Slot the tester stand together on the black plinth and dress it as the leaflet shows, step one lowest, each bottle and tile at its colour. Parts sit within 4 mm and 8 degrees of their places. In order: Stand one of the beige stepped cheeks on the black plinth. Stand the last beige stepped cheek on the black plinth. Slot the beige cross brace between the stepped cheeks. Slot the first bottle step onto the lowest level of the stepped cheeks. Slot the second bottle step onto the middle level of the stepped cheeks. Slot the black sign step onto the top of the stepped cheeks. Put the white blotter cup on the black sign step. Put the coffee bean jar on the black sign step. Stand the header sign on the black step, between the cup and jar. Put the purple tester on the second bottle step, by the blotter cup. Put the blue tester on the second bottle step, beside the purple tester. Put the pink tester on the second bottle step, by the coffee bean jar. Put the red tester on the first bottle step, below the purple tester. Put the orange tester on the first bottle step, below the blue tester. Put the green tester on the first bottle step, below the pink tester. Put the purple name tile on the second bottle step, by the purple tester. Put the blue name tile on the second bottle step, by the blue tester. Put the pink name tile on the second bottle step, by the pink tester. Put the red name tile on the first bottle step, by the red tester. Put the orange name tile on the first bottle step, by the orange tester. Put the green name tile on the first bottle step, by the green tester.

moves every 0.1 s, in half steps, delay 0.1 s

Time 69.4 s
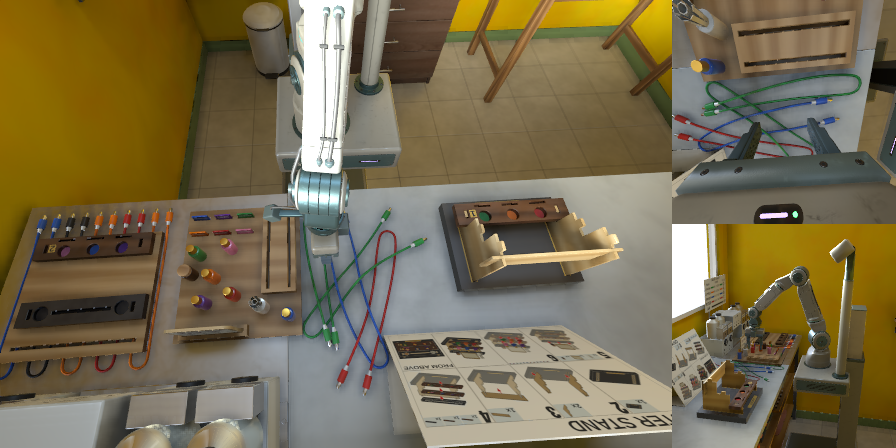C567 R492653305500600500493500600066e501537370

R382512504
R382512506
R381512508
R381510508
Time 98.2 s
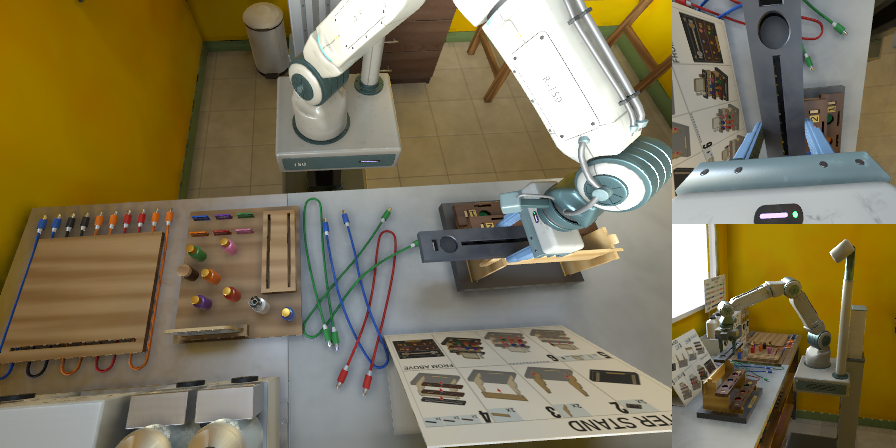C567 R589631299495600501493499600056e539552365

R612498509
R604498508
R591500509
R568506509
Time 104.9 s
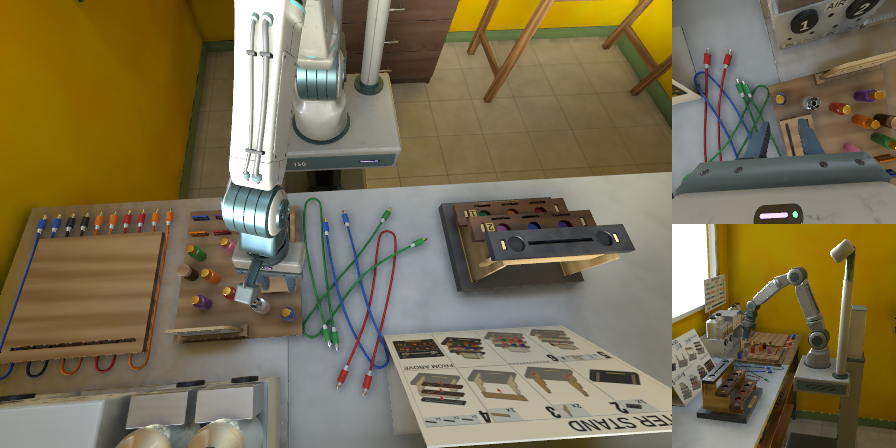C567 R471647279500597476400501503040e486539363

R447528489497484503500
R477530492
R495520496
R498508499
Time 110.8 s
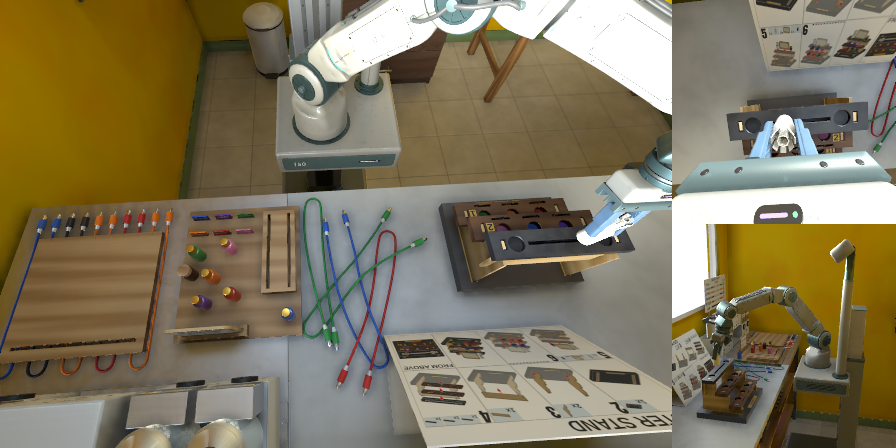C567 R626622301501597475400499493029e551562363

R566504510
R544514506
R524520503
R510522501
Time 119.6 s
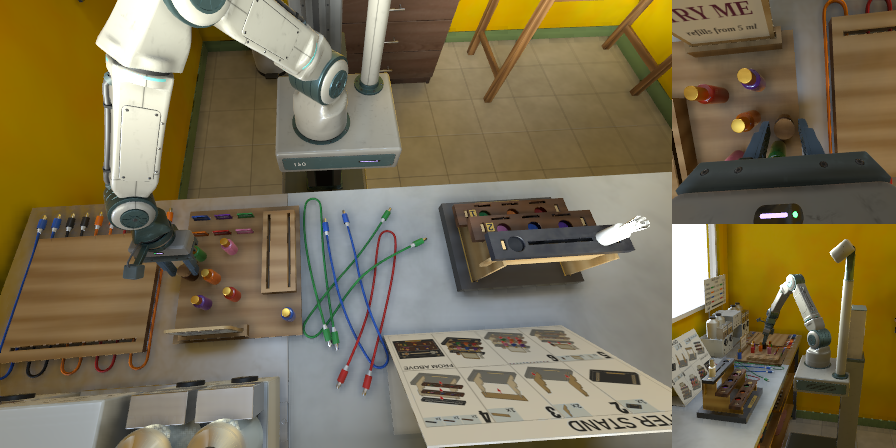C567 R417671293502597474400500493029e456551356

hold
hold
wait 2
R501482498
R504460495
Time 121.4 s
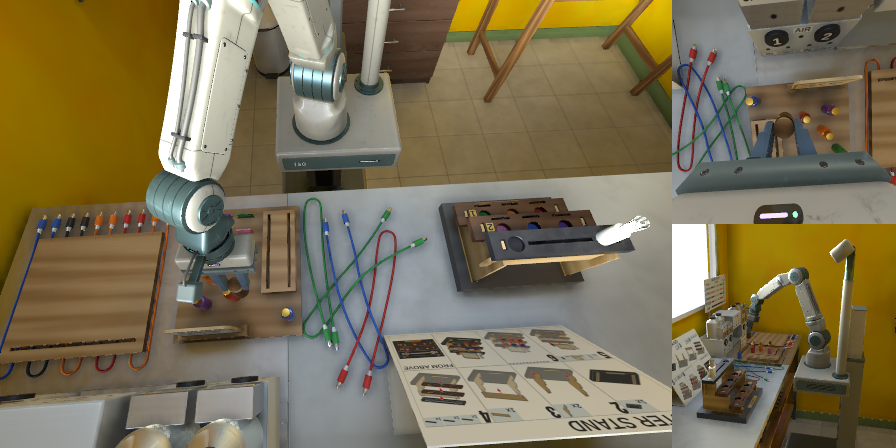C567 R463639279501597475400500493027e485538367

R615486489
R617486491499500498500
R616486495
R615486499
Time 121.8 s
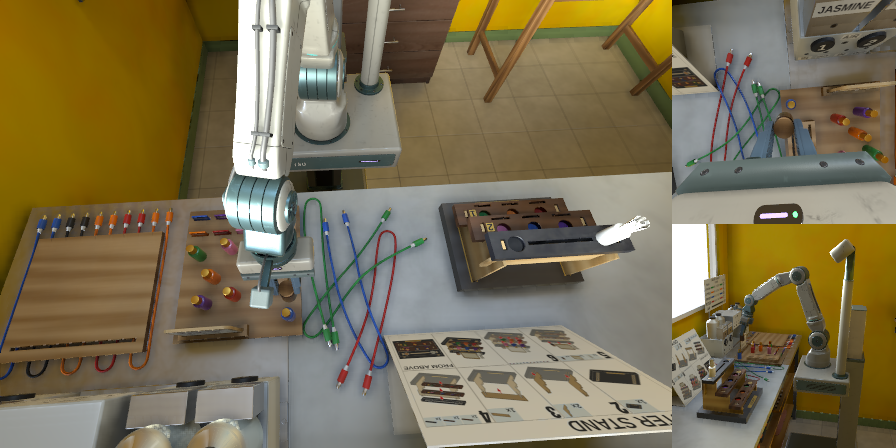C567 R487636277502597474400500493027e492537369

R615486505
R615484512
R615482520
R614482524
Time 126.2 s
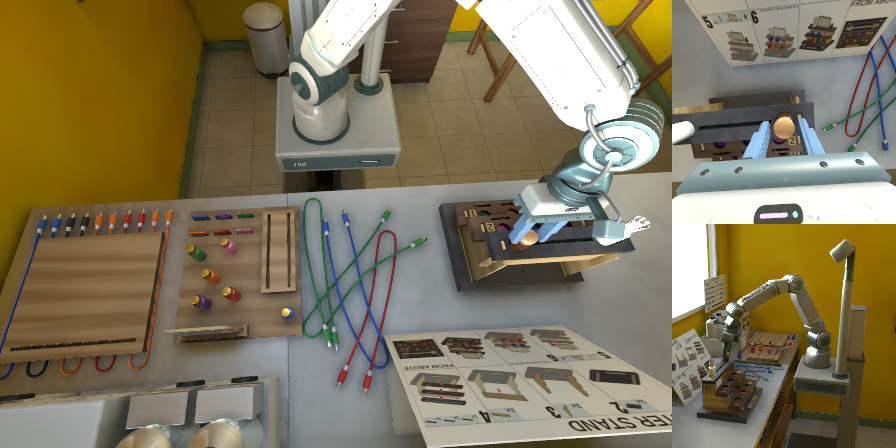C567 R592630301503598480400502493040e528545368

R499480502
R493462502500498500500
R467458499500492500500
R437468488501482502500
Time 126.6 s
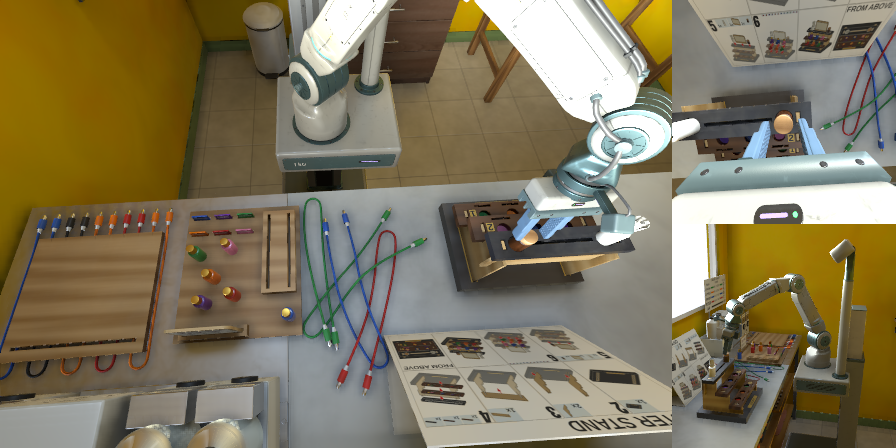C567 R590624301503598480400502491040e525543369

R410486479503474503500
R395502475503470503500
R388512470503470505500
R388512470503468505482
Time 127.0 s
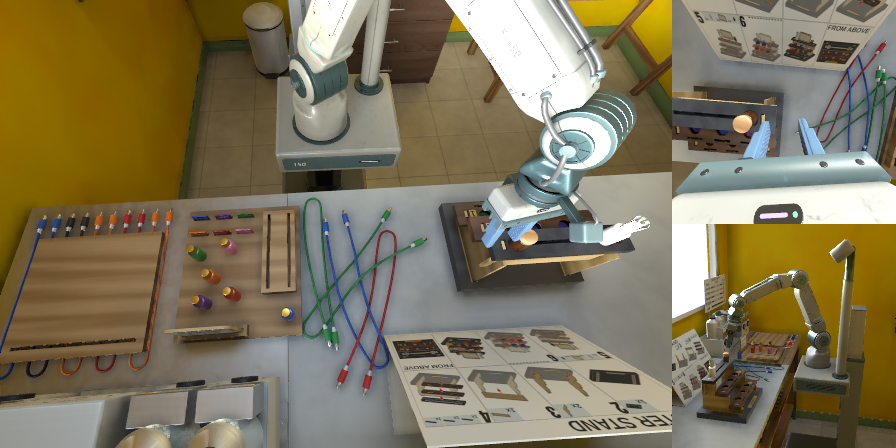C567 R570624296505598482404500471040e514539371

R390514471503468505500
R387514472503468505500
R387514472503468505500
R390516471505468505500
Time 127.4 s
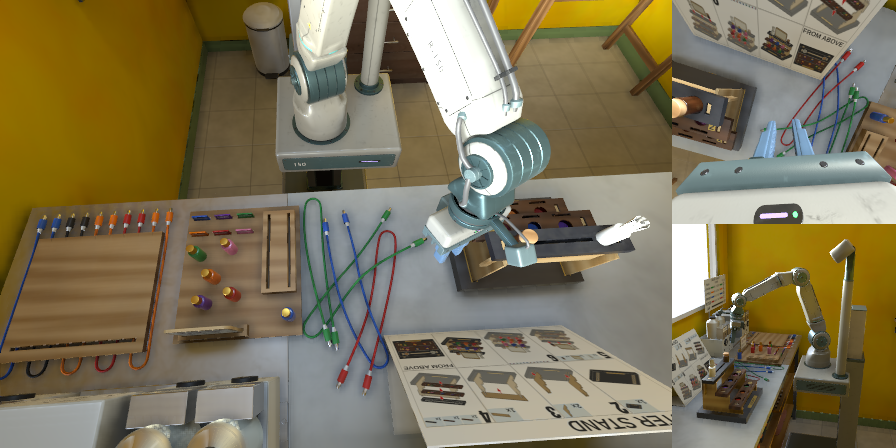C567 R546627290506599485414498450022e505537372

R390516471503468505500
R390516471503468505500
R387514472503468505500
R388514470503468505500
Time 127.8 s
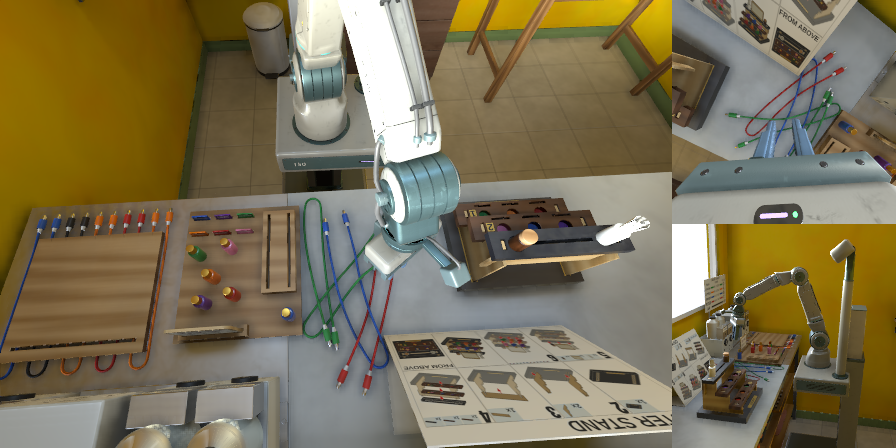C567 R523630284506599489428497431022e499537369

R388516470503468505500
R388516470503468505500
R390516471503468505500
R390516471503468505500
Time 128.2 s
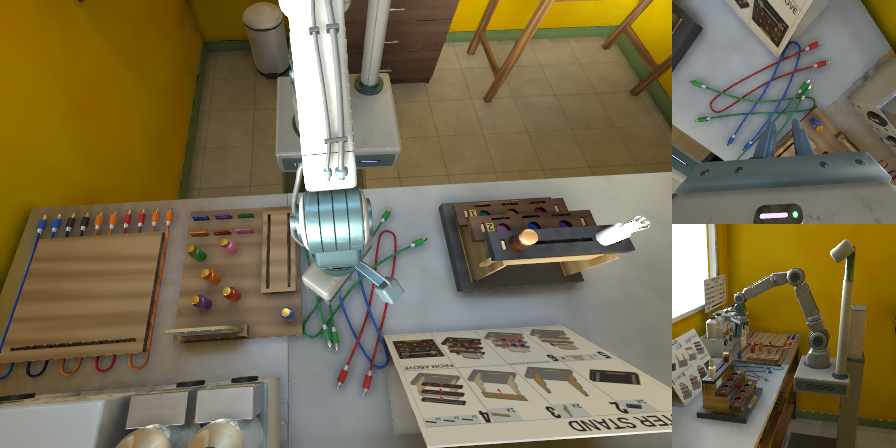C567 R500633278506600492446497416022e492539363

R390516471503468505500
R388516470503468505500
R388518470503468505500
R388518470503468505500
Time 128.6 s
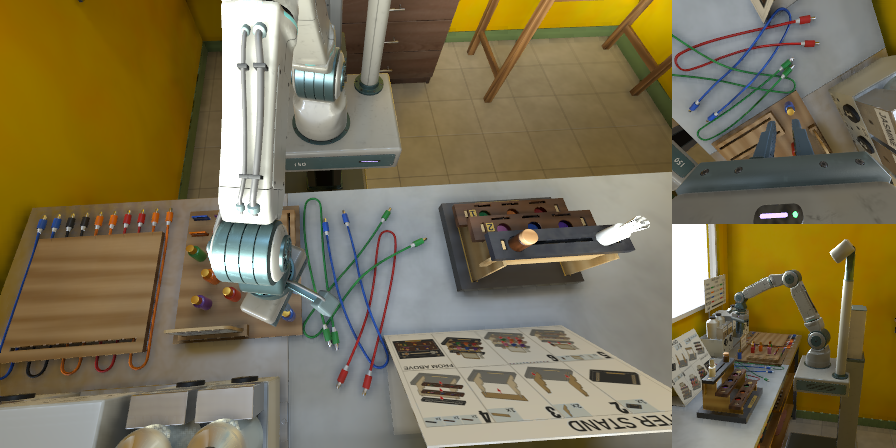C567 R477636272504600496467497406022e483544355

R390516471503468505500
R390516471503468505500
R388516470503468505500
R390518471501470504500
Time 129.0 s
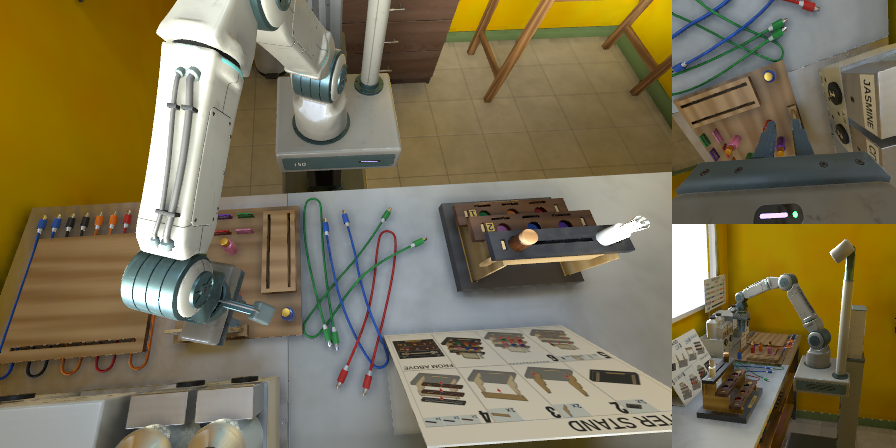C567 R454640266502600499489499401022e473551347

R401520474501472504500
R419524479501474504500
R448530485501484502500
R475532493
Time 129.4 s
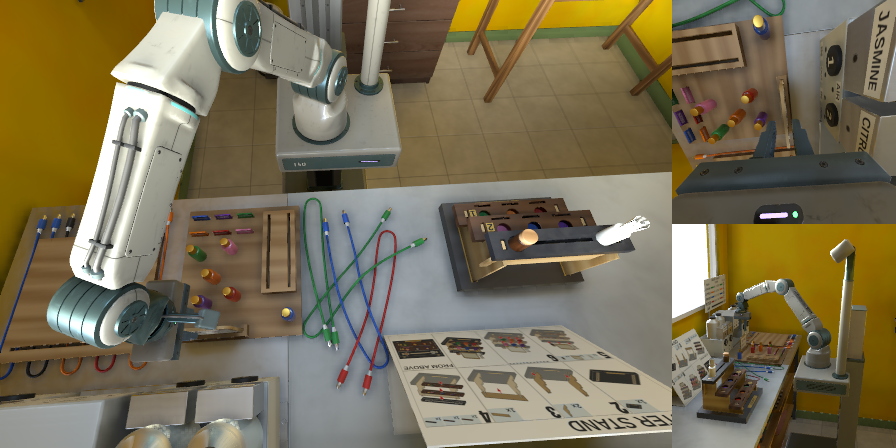C567 R436645261500600500507500400022e464560341

R494520498
hold
hold
hold
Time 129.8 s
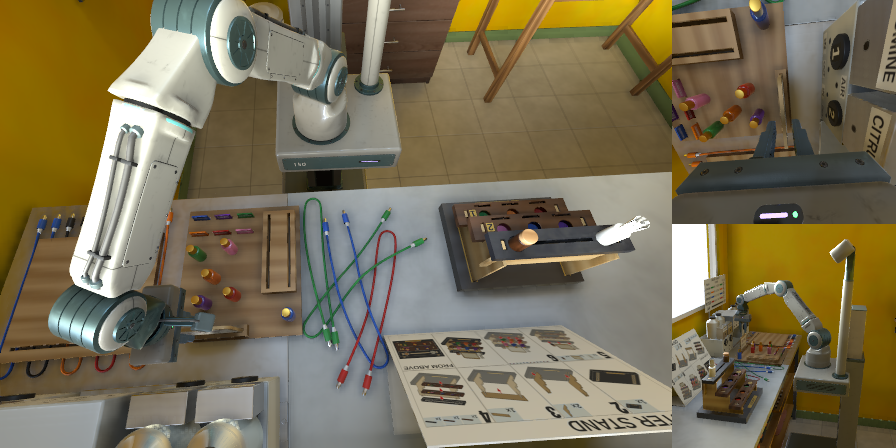C567 R436648261500600500507500400022e463561340

hold
hold
hold
R502500499
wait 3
R499516502
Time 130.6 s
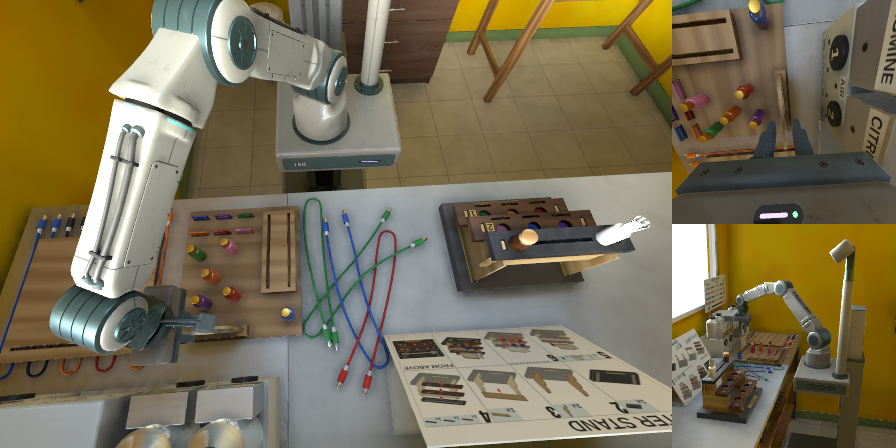C567 R436648261500600500507500400022e463561340

R499534502
R499550502502500499500
R500556500
R502550501
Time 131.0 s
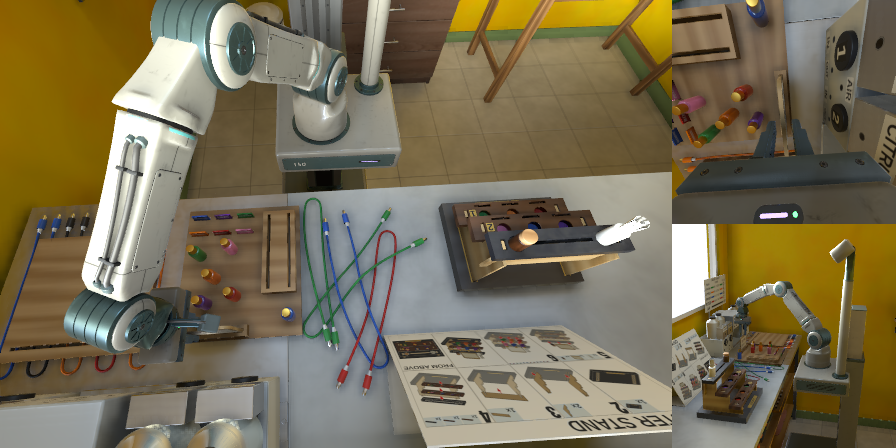C567 R436655261501600501507501400022e462564337

R500536500
R500518500
R500508500
hold
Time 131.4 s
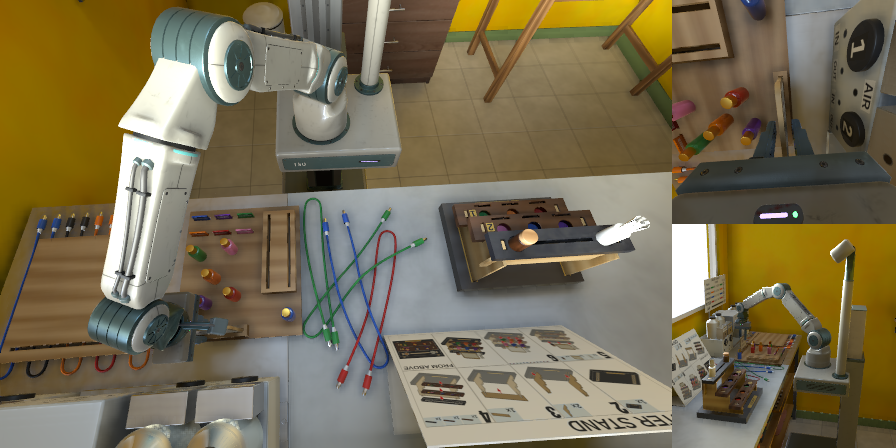C567 R436662261501600501507501400022e461565336

R500498500498500499478
R500498500
R500500500500500500500
R500500500
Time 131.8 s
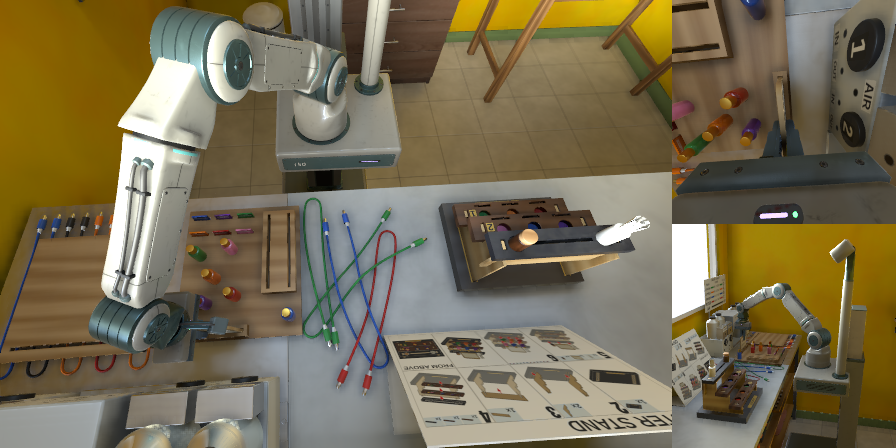C567 R436662261501600500507500400006e461565336

hold
hold
R500480500
R502460501
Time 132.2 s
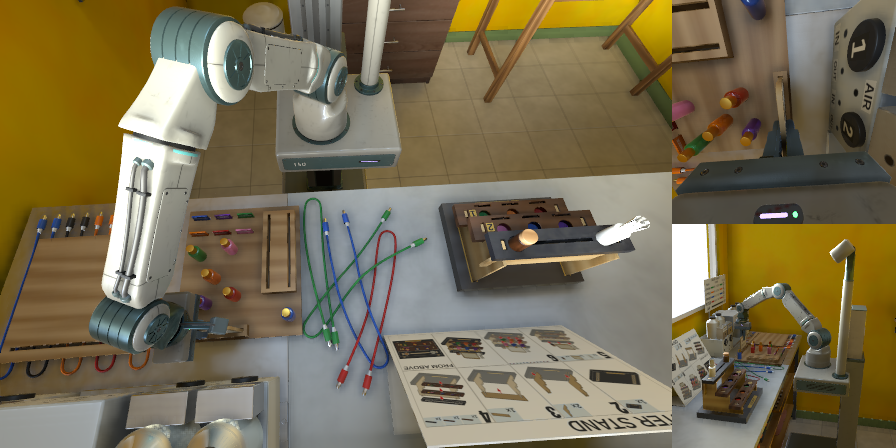C567 R436662261501600501507501400005e461565336

R508442502
R520436504
R550434508
R579440514
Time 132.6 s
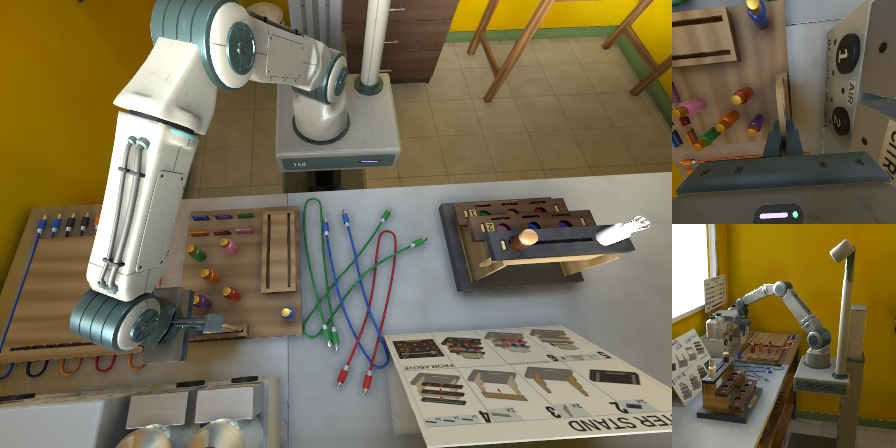C567 R439650261501600500507500400005e465559341

R597444517
R601446518501500498500
R601446518
R601446518
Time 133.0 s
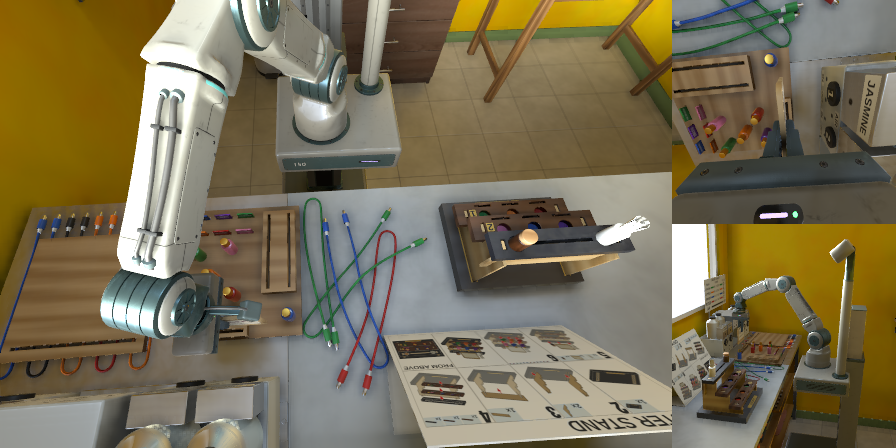C567 R459638265501600500507500400005e475550348

R603448519
R604452521501500498500
R606458522
R606462522
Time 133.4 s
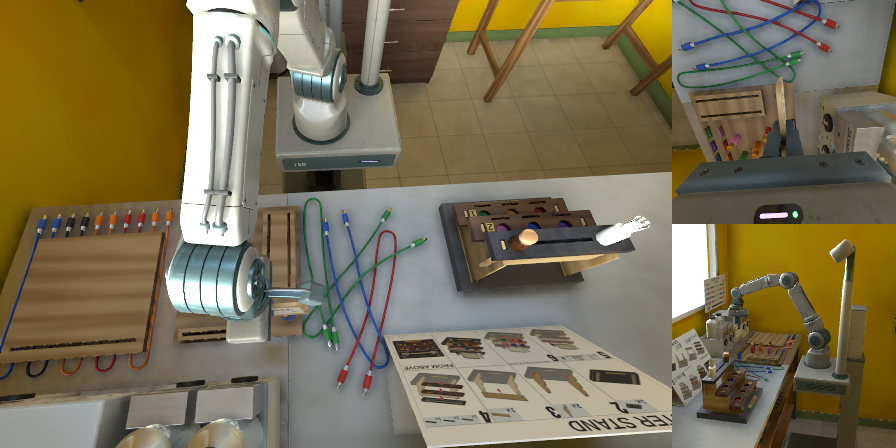C567 R480628269502600500507500400005e484544354

R607466524
R609468525501500498500
R609470527
R609472527
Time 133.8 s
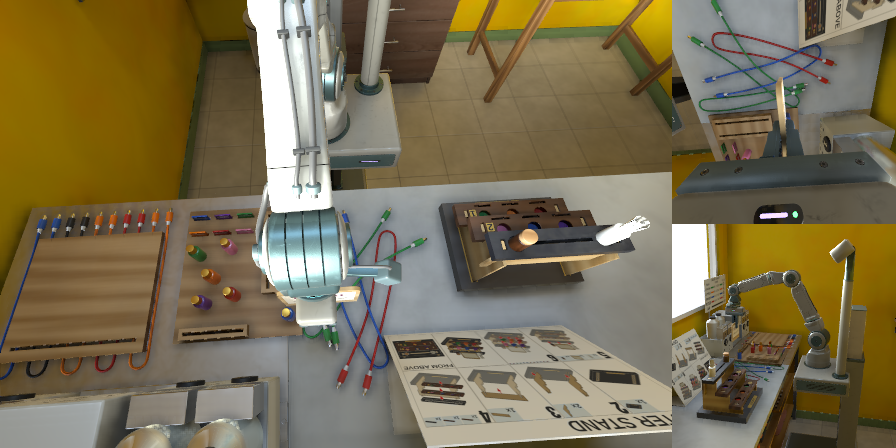C567 R503621274502600501507500400005e491541359

R609470525
R609470525501500498500
R609470527
R609472527499500498500
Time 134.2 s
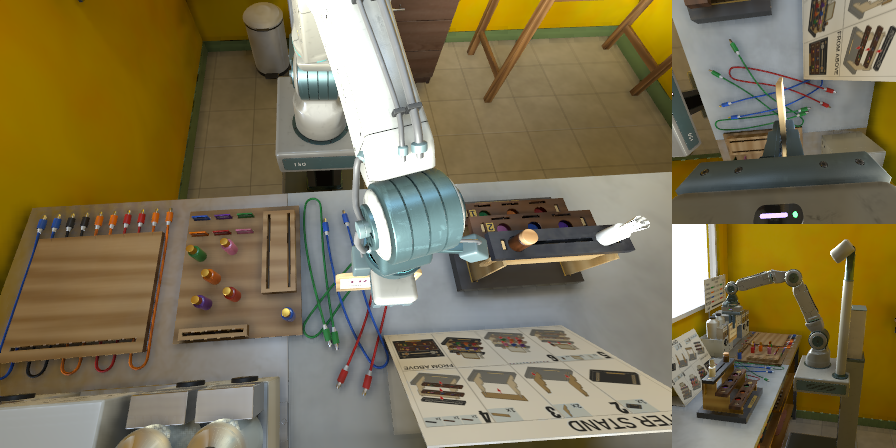C567 R526615279503600501507501400005e498540361

R609472527
R611470525
R609470525501500498500
R609472525
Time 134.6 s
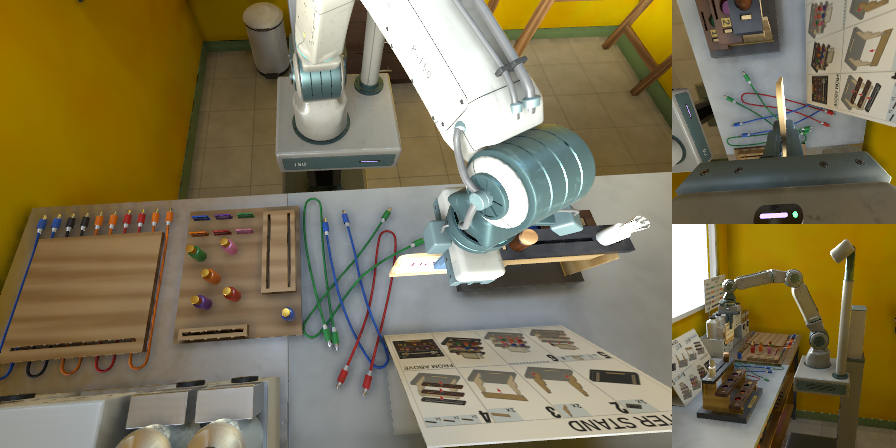C567 R549608285503600500507500400005e505541361

R609472527
R611472527
R611470527501500498500
R609472527
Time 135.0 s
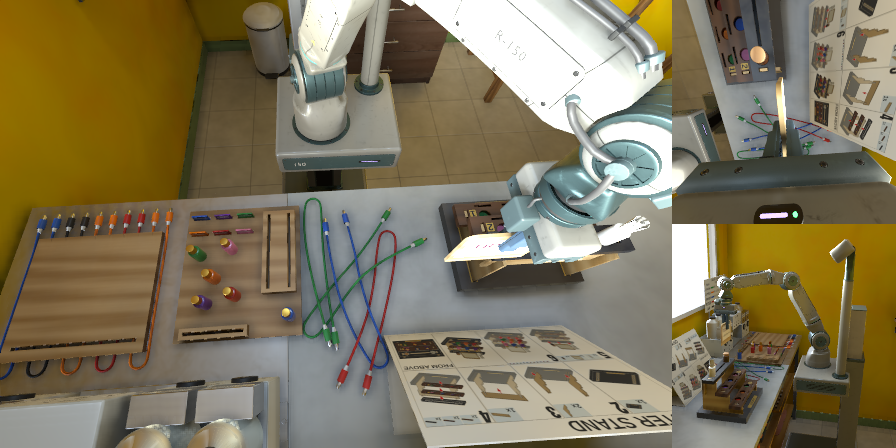C567 R572602290504600500506500400005e515545357

R609472527
R609472525
R611472525499500498500
R607480526
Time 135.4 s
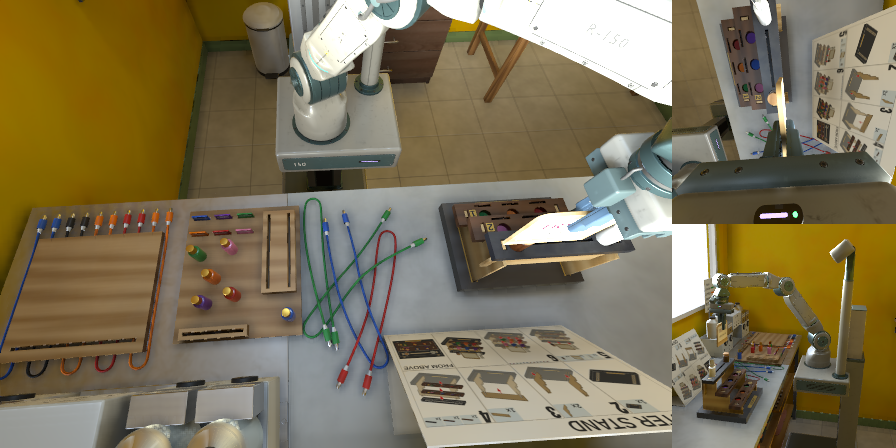C567 R594596295504600501506500400005e529554353

R592514526
R572552524501500498500
R543574518
R517574513
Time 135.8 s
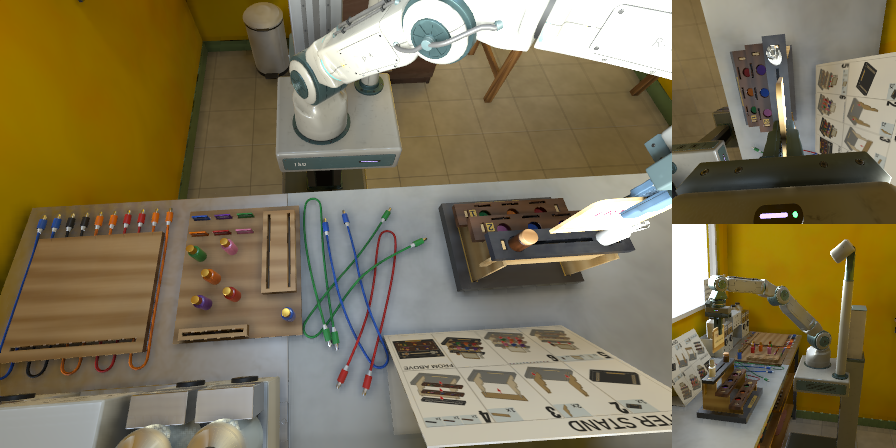C567 R612602301505600501507500400005e540560352

R502560507
R499544502
R500534500
R500528500
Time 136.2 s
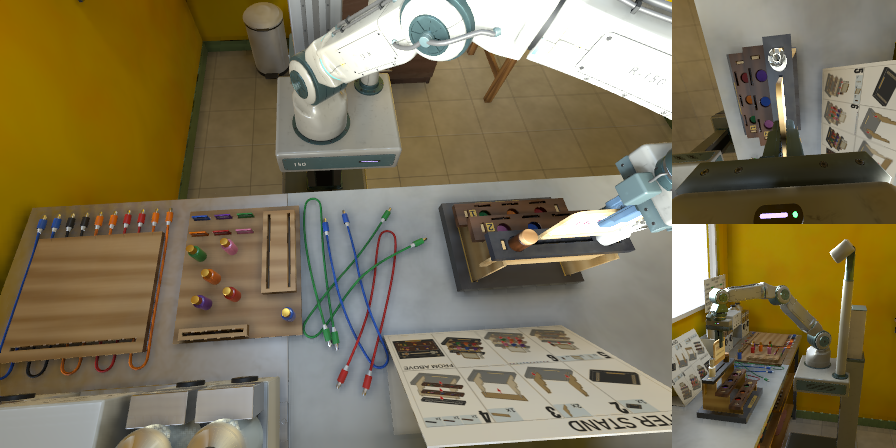C567 R614614302506600500506500400005e538559352

R500516500
hold
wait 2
R498500501
hold
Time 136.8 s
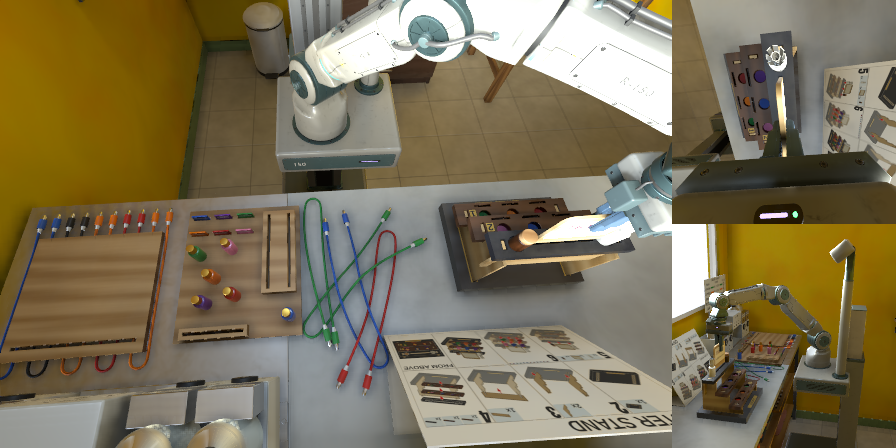C567 R614617302506600500506500400005e538559352

hold
hold
R504506501
R506510502
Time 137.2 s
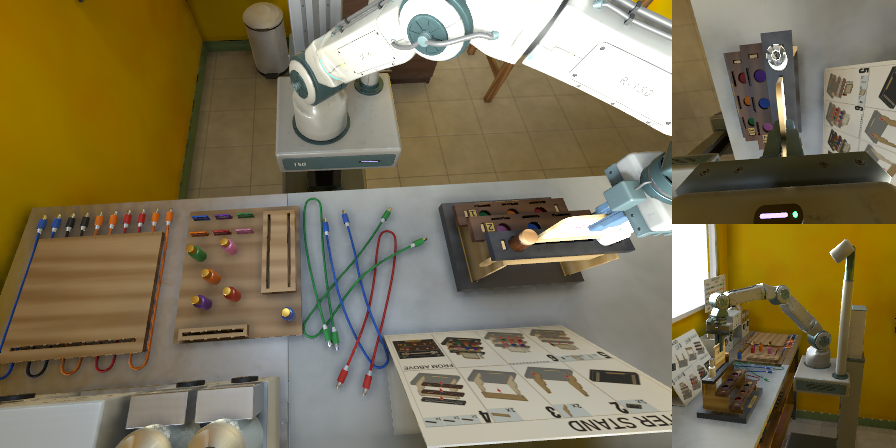C567 R614617302506600500506500400005e538559352

R502514501500498500500
R498512501
R494508500
R494504500
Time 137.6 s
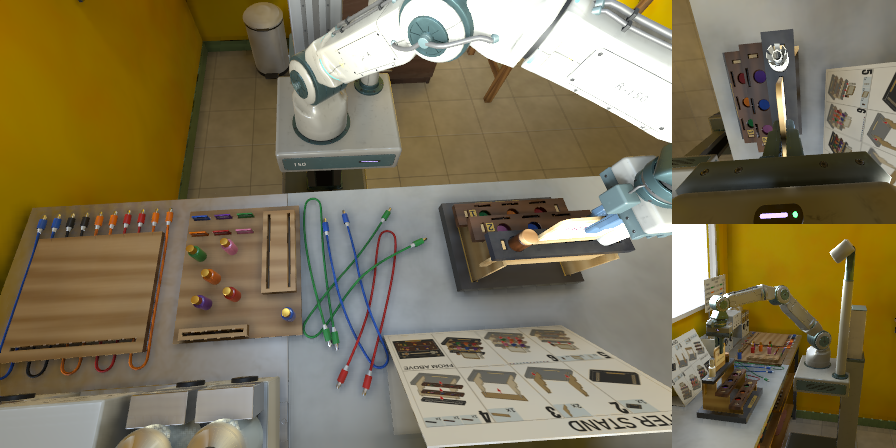C567 R614620302506600501507500400005e537559352

hold
R498502499499500502500
R502502501499500504500
R502502501500500506500
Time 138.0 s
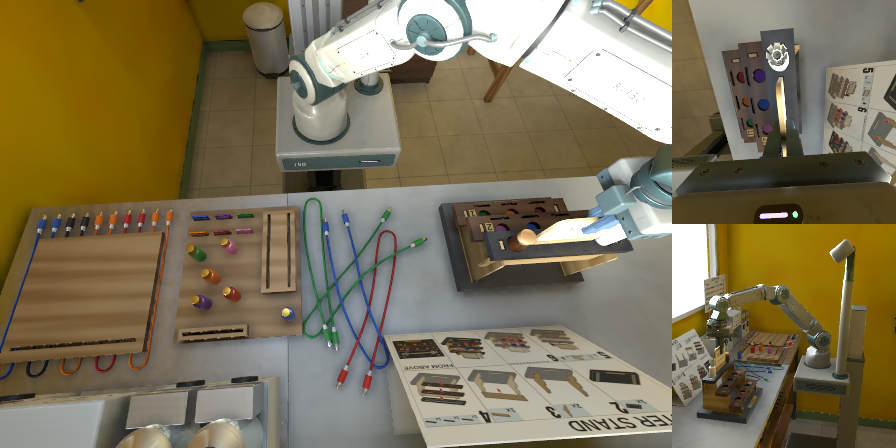C567 R613620302505600500507500400005e538559352

R502502501
R502502501499500504500
R502502501499500504500
R504504501499500504500
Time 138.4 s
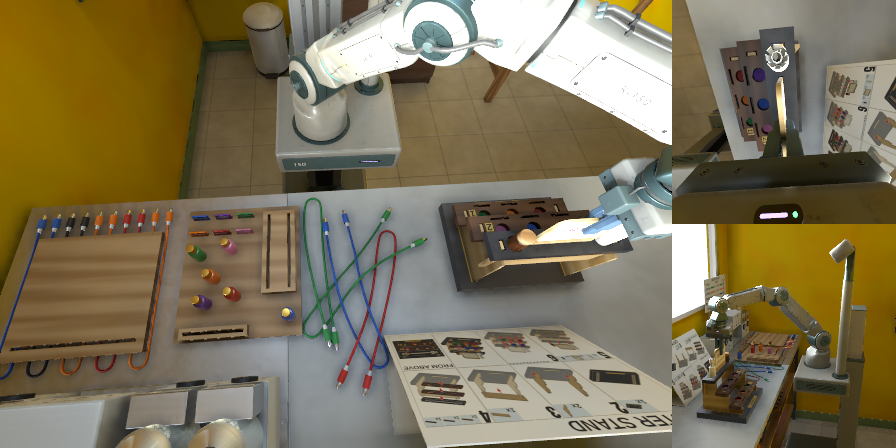C567 R614621302501600500507500400005e540561352

R502510501
R502512501
R502510501
hold
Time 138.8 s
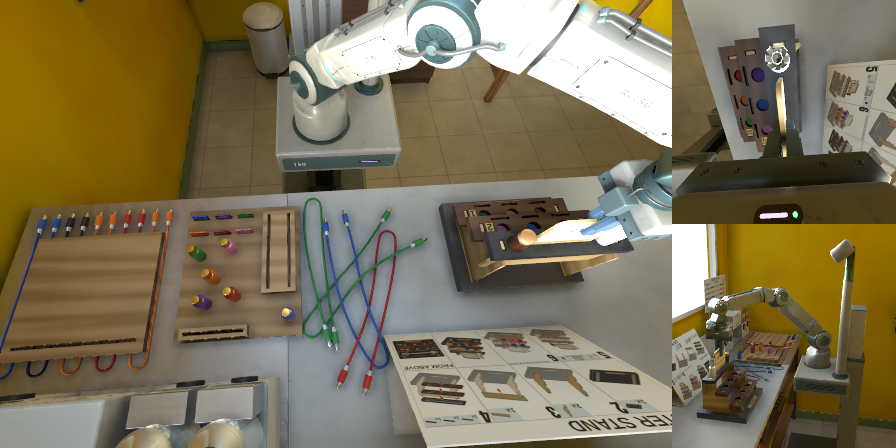C567 R614622302500600500507500400005e541562351

R500504500502500501500
hold
hold
R500506500500500500517
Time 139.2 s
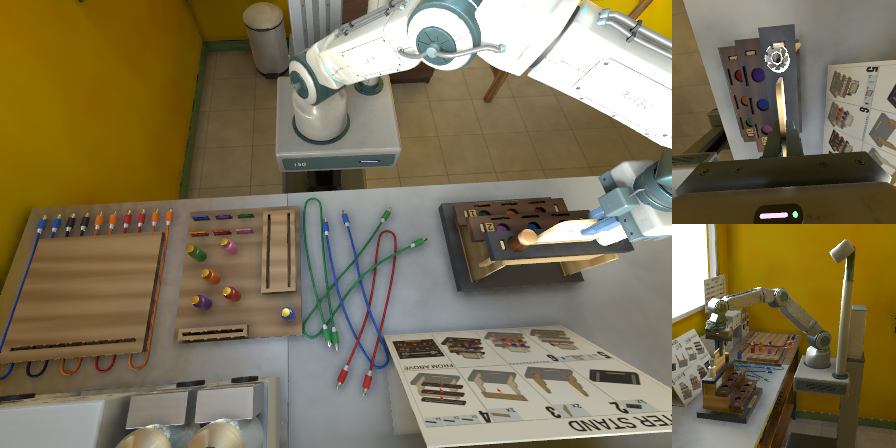C567 R614622302500600500507500400005e541562351

hold
R500502500
hold
hold
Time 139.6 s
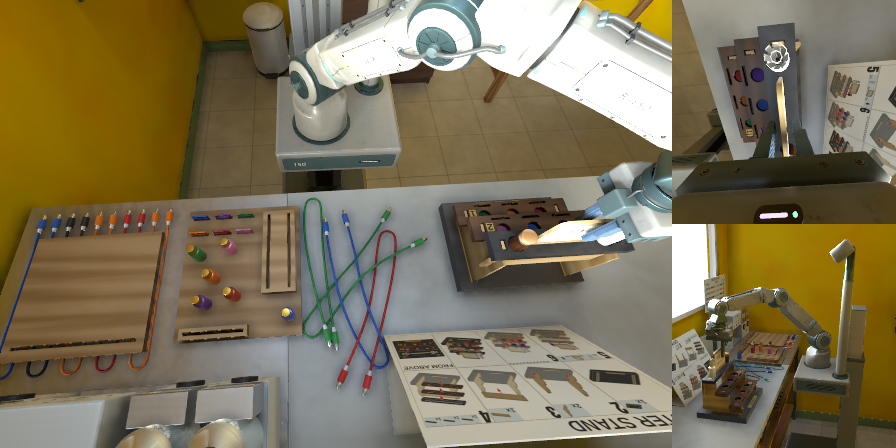C567 R614623302500600500507500400022e541562351

hold
hold
hold
hold
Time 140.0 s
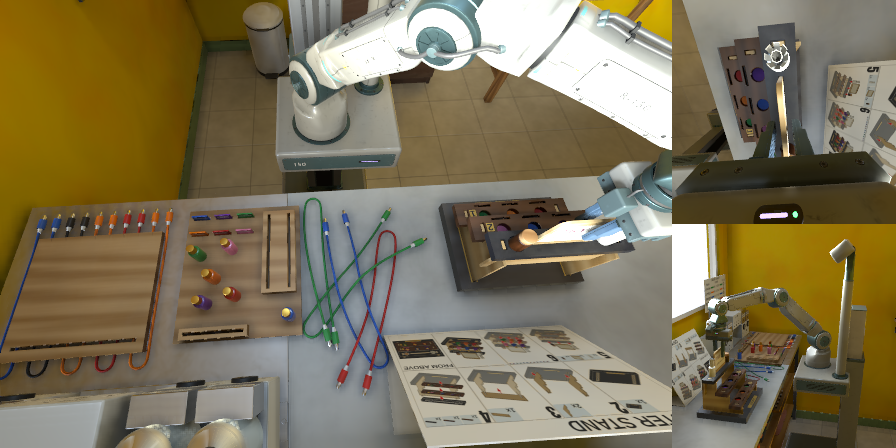C567 R615623302500600500507500400022e541562351

R500482500
R498460499
R492436500500502500500
R478426498500504500500
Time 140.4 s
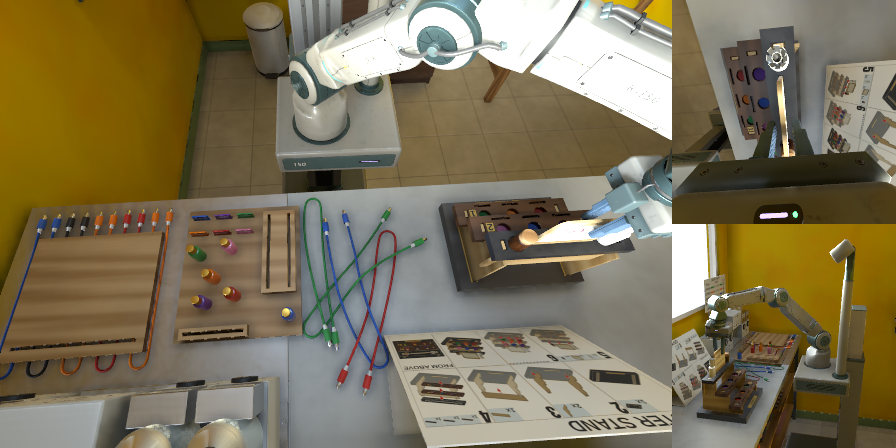C567 R614616302500600500507500400022e541562352

R443446494499514498500
R407478490495522496500
R386502484495526495500
R386516483495528495508
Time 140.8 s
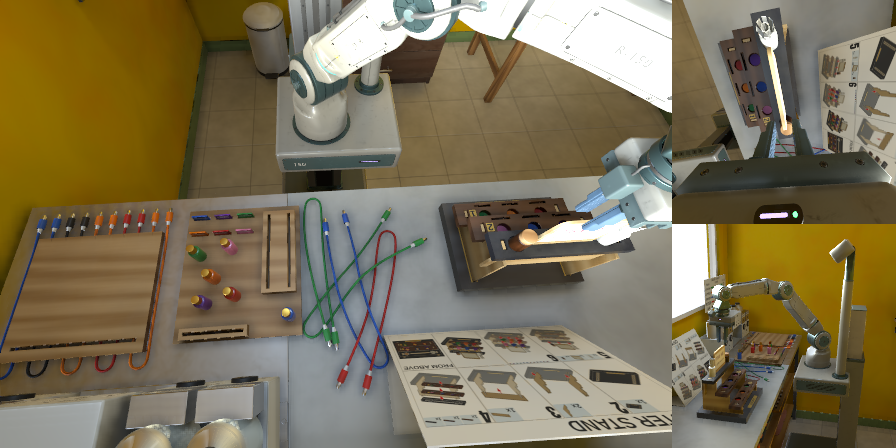C567 R598609301502600497494498400022e528550357

R390526477497528495500
R390530477497526495500
R388530477495526495500
R388532477495526496500
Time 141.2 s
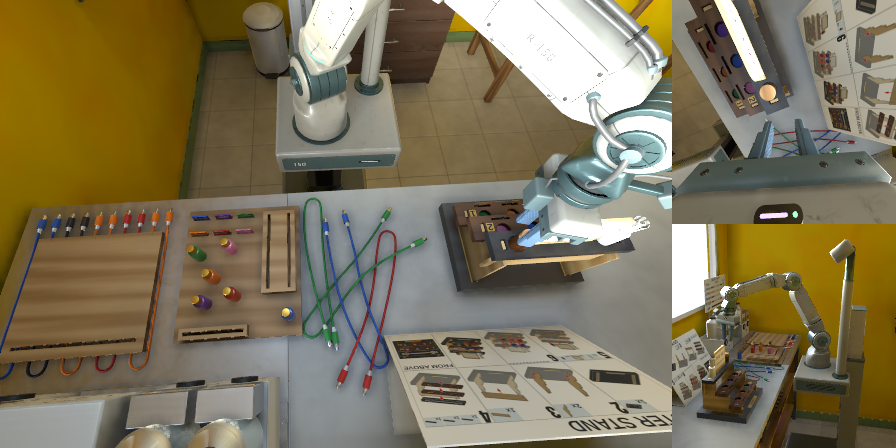C567 R575615296506600494474495404030e513541364

R390530477495526496500
R391530475497526495500
R390530477497528495500
R390532477495528496500
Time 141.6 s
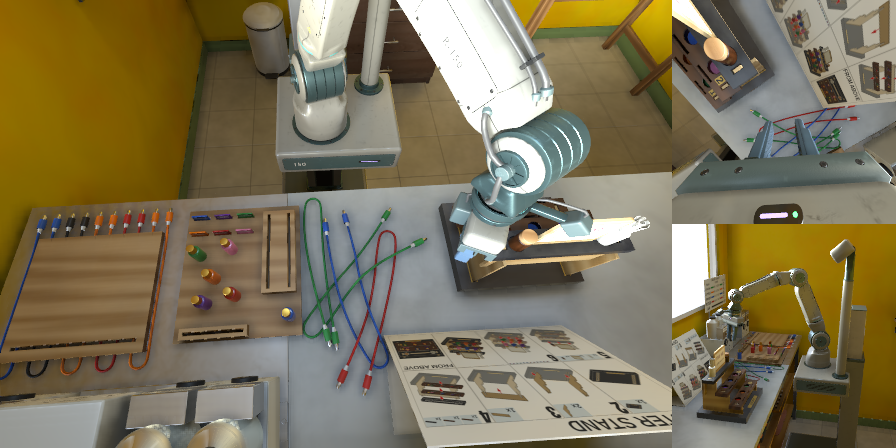C567 R552622291507599490455494411030e505537370

R392532478495526496500
R390532477495526495500
R388530477495526495500
R389530479495528495500
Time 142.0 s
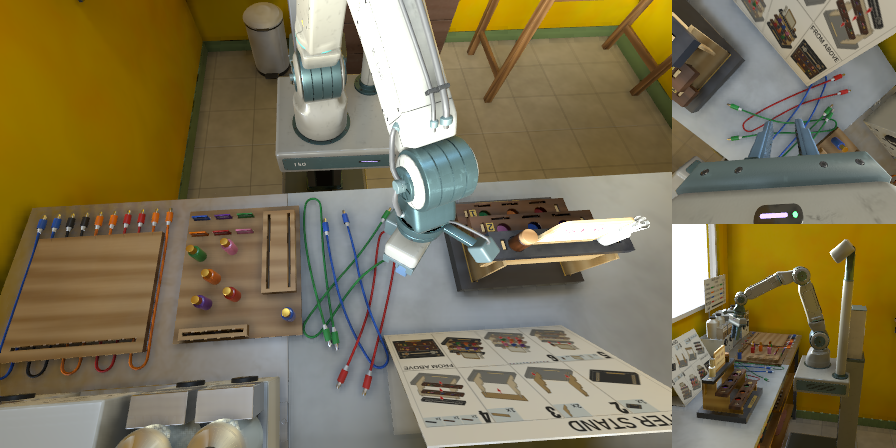C567 R529629286509598484439493421030e499536372

R388530483497528497500
R388528485497526497500
R387528489495526495500
R386528493495526495500
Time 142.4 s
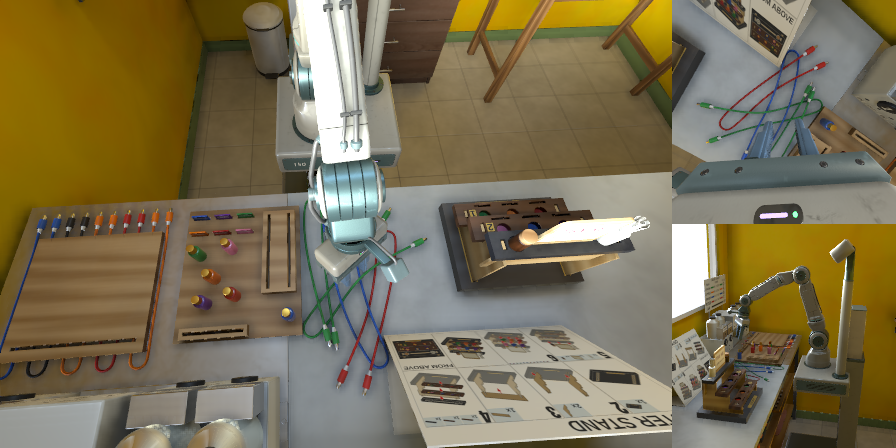C567 R506635283509598480424493435030e494536372

R386526493495526496500
R386526493495528496500
R388526493495528495500
R387528495495526495500
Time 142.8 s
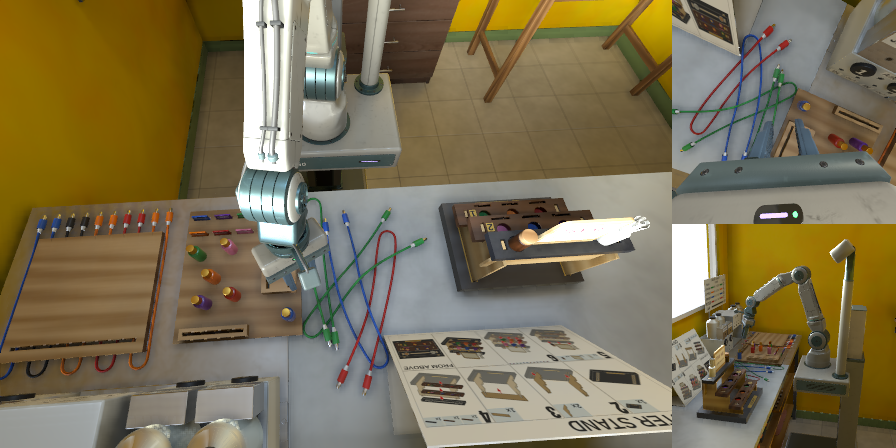C567 R482640282508597475413495451030e488537370

R386528493495526496500e474510476
R385528495497526497500
R386526493497528497500
R385526495495528495500
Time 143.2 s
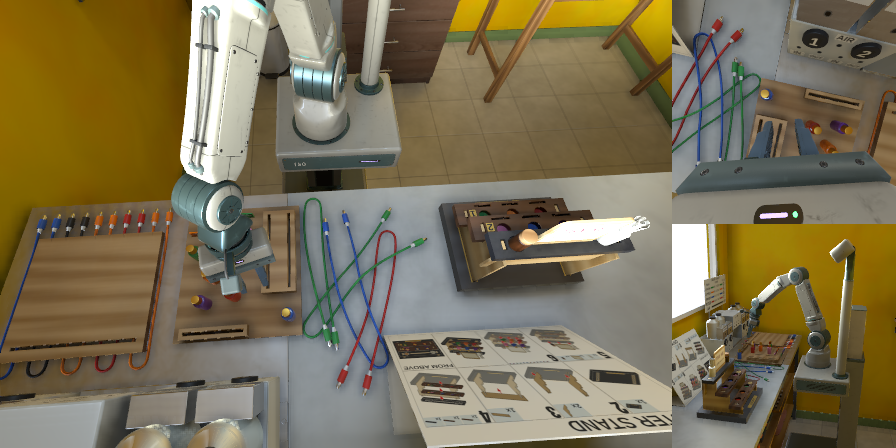C567 R458646280506596471405496469030e481539365

R385526495495526495500
R387528495495526496500
R398530492495524496500
R417530493495522496500
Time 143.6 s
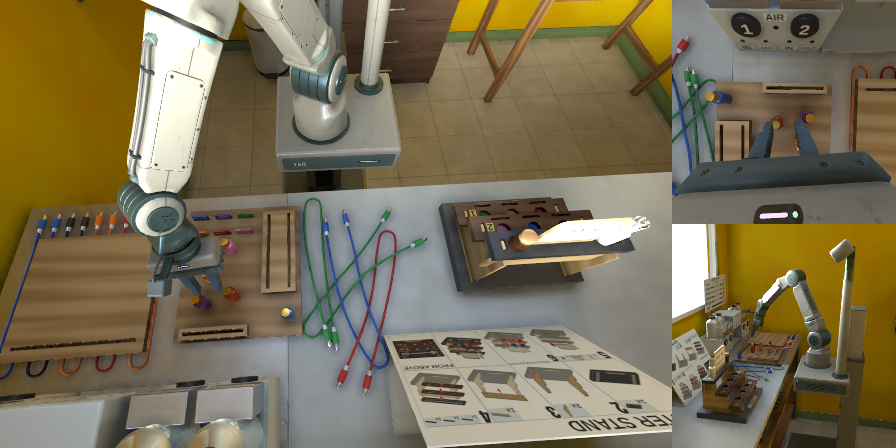C567 R435652279503594467401499487030e471544359

R448532494
R476532495500506500500
R493522496
hold
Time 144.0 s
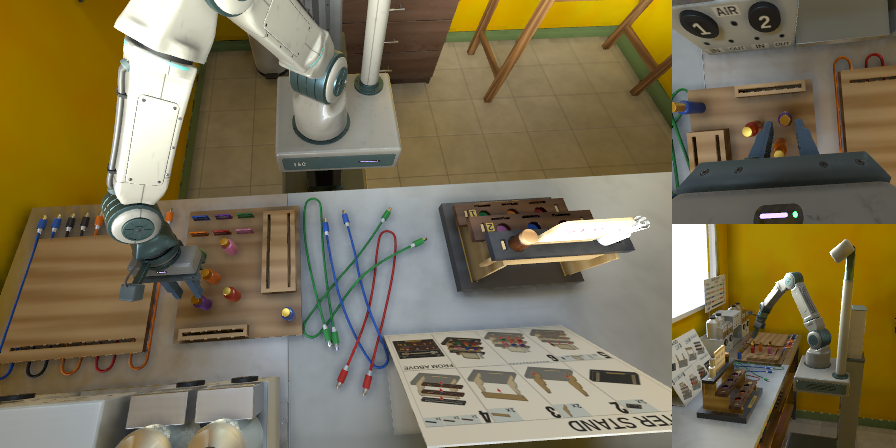C567 R428658278502594466400500494030e466548355

hold
hold
hold
R501510498
R501522496498500499500
